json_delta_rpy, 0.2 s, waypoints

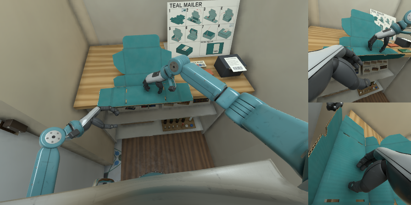R 551 -66 858, 4 -2 -100, 46 89 0, 47, tips 16 16 125, 21 78 125, 4 78 125. L 394 123 882, -4 -82 -57, -100 8 -4, 43, tips 15 -18 124, 21 -76 125, 4 -76 126. Base. Head -8 57. Camera 121 -10 1396, 55 -8 -83, -14 -99 0

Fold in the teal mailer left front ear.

{"right": {"position": {"x": -1.5, "y": -3.5, "z": -13.4}, "rotation": {"roll": -1.5, "pitch": 0.8, "yaw": -0.1}, "grip": 0.52, "thumb": {"thumb_x": -0.9, "thumb_y": -0.4, "thumb_z": 0.3}, "index": {"index_x": -0.3, "index_y": 4.8, "index_z": 1.5}, "middle": {"middle_x": -0.5, "middle_y": 0.0, "middle_z": 0.0}}, "left": {"position": {"x": 8.7, "y": -1.2, "z": -1.6}, "rotation": {"roll": -6.5, "pitch": 0.8, "yaw": 7.4}, "thumb": {"thumb_x": 0.1, "thumb_y": -0.1, "thumb_z": 0.1}, "index": {"index_x": 0.0, "index_y": -0.2, "index_z": 0.0}, "middle": {"middle_x": 0.0, "middle_y": -0.2, "middle_z": 0.1}}, "base": {"forward": 0.1, "left": 0.0, "turn_left": 0.0}, "head": {"pan": 0.2, "tilt": 0.0}}
